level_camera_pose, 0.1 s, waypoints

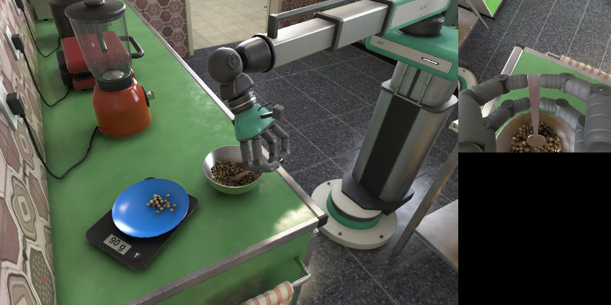R 102 480 513, 45 82 -35, -62 0 -79, 9, tips 18 -13 130, 18 12 129, -18 12 136, -18 -12 136. Camera 598, 0 65 76, 100 0 0
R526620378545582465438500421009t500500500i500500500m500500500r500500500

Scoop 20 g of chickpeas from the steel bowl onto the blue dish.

R524624380538588470438500421000t500504497i500493496m500491496r500510496
